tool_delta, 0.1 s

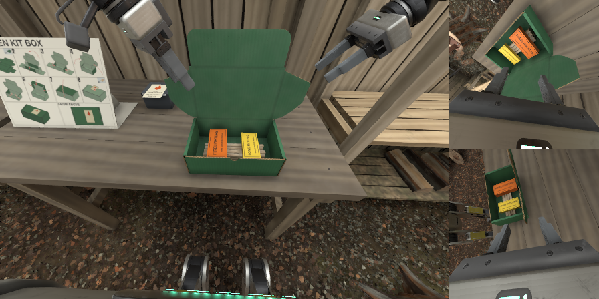R 249 146 391, -64 77 5, 9 1 100, 60. L -93 137 322, 42 90 13, -56 14 82, 63. Base. Head 3 48. Camera 1210, 0 75 66, 100 0 0

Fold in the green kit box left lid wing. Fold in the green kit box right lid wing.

R500500500500500500500 L512543478513493530497 B500500500
